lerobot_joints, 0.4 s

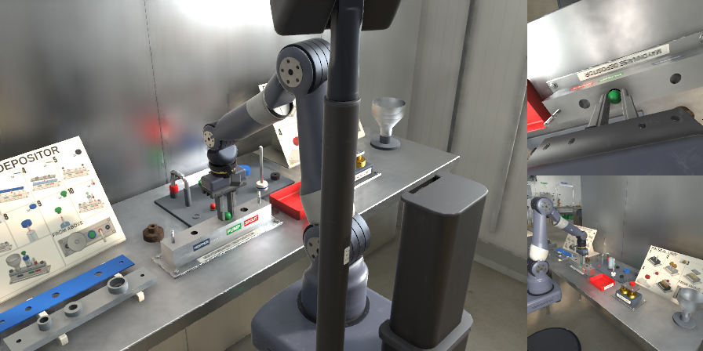R joints -4 18 105 0 57 5, 411 26 976, 0 -1 -100, 1 100 -1, 23. Torso joints 497. Base. Camera -495 692 1647, 67 -59 -45, -67 -74 -2
{"j1.pos": -4.4, "j2.pos": 18.4, "j3.pos": 104.5, "j4.pos": -0.3, "j5.pos": 57.2, "j6.pos": 5.2, "grip.pos": 21, "t1.pos": 497.0, "forward.pos": 0.0, "left.pos": 0.0, "turn_left.pos": 0.0}

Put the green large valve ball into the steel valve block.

{"j1.pos": -4.3, "j2.pos": 18.5, "j3.pos": 104.5, "j4.pos": -0.4, "j5.pos": 57.1, "j6.pos": 5.2, "grip.pos": 31, "t1.pos": 497.0, "forward.pos": 0.1, "left.pos": 0.0, "turn_left.pos": 0.0}
